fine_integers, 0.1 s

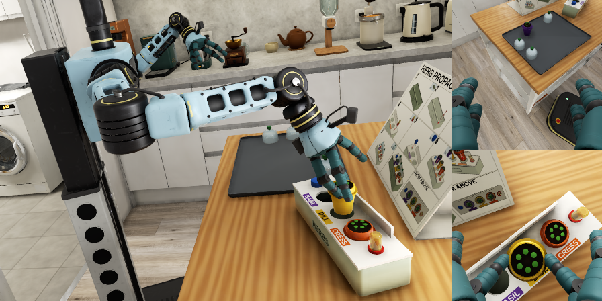R 493 -558 1005, 39 -33 -86, -65 -76 0, 112, tips 19 -80 124, 19 79 125, -19 29 133, -19 -29 132. L 406 321 1139, 36 -65 -66, -86 -51 3, 112, tips 19 66 131, 19 -66 131, -19 -66 131, -19 66 131. Camera 160 -1163 1385, 15 91 -39, 96 -22 -15
49325,-55779,100543,26899,-9872,7435,11170,1862,-7980,12428,1857,7938,12464,-1857,2937,13251,-1857,-2935,13249,40581,32053,113946,22051,-12346,9660,11170,1857,6612,13103,1857,-6616,13100,-1857,-6616,13100,-1857,6615,13100

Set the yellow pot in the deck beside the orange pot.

49273,-55716,100075,26905,-9875,7436,11170,1861,-7934,12404,1857,7928,12478,-1857,616,12658,-1857,-610,12653,40570,32059,113950,22050,-12340,9667,11170,1857,6612,13103,1857,-6616,13100,-1857,-6616,13100,-1857,6616,13100
